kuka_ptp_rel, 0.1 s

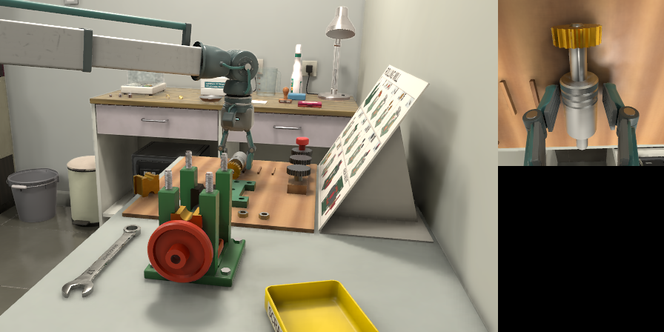R joints -35 84 206 206 0 -85 126, 760 498 30, 0 0 -100, -100 1 0, 49. Torso joints 653. Base. Camera 931 -569 336, -13 95 -28, 99 14 3

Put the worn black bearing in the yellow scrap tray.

PTP_REL {A1 -0.02, A2 0.43, A3 -0.6, A4 -0.6, A5 0.00, A6 -0.42, A7 0.02}
